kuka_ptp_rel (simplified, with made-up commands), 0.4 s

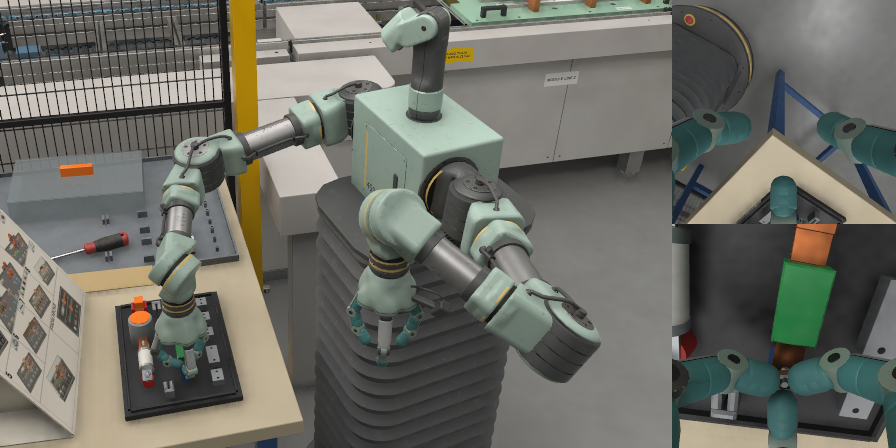R joints 82 5 -98 72 -123 94 71, 532 29 900, 0 0 -100, -86 50 0, 8, tips 0 -12 132, 10 6 132, -11 5 132. L joints 95 78 -62 131 -128 150 57, 301 371 1159, 0 0 -100, 50 87 0, 47, tips 0 32 146, 27 -16 146, -27 -16 147. Torso joints 427. Base. Camera 805 1202 2027, -37 -74 -56, -90 43 3

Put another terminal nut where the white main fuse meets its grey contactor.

R: PTP_REL {A1 2.67, A2 2.51, A3 0.59, A4 5.49, A5 0.61, A6 2.12, A7 1.66}
R: GRIP(9.5)
R: SET_index({index_x -0.2, index_y 1.0, index_z 0.0})
R: SET_middle({middle_x 0.4, middle_y 0.9, middle_z 0.0})
L: PTP_REL {A1 0.01, A2 -0.01, A3 0.04, A4 0.07, A5 0.03, A6 0.03, A7 0.07}
L: GRIP(47.1)
